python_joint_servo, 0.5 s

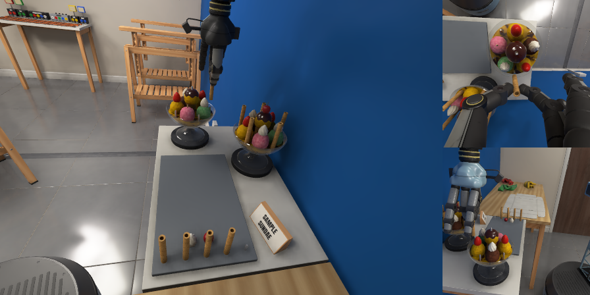R joints -3 44 16 82 -11 53 -51, 821 192 252, 3 6 -100, 31 95 6, 7, tips 0 -17 176, 30 100 175, 0 14 178, -30 100 175. Torso joints 561. Camera 508 -415 462, 44 68 -59, 88 -46 12
arm.servo_j([-0.049, 0.768, 0.285, 1.430, -0.187, 0.933, -0.894])
arm.gripper.move(0.007)
arm.move_thumb(0.000, -0.017, 0.176)
arm.move_index(0.030, 0.100, 0.175)
arm.move_middle(0.000, 0.014, 0.178)
arm.move_ring(-0.030, 0.100, 0.175)
torso.move(0.561)

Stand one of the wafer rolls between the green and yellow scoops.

arm.servo_j([-0.055, 0.797, 0.280, 1.436, -0.194, 0.897, -0.888])
arm.gripper.move(0.000)
arm.move_thumb(0.000, -0.008, 0.172)
arm.move_index(0.030, 0.099, 0.175)
arm.move_middle(0.000, -0.001, 0.172)
arm.move_ring(-0.030, 0.099, 0.175)
